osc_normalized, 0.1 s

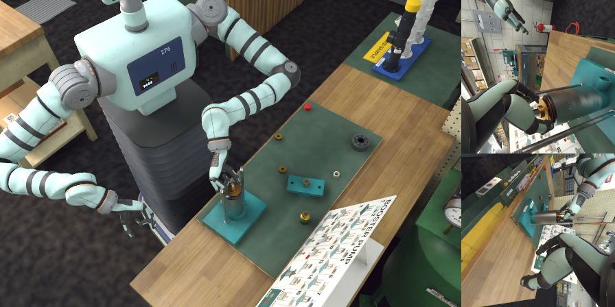R 397 -308 163, 56 -15 -82, 27 96 0, 32, tips 13 8 105, 13 70 106, 5 37 62. L 468 -46 179, 64 20 -75, -30 95 -1, 26, tips 12 -13 104, 13 -65 106, 6 -38 53. Base. Camera 949 -385 1144, -48 35 -80, 64 76 -5

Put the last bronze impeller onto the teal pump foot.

[0.000, 0.000, 0.000, 0.000, 0.000, 0.000, 0.20, 0.000, 0.000, 0.000, 0.000, 0.000, 0.000, 0.000, 0.000, 0.000, -0.027, -0.001, 0.010, 0.000, 0.000, 0.000, 0.35, 0.006, 0.007, 0.000, 0.000, -0.014, 0.000, 0.000, 0.000, 0.000, 0.000, 0.000, 0.000]
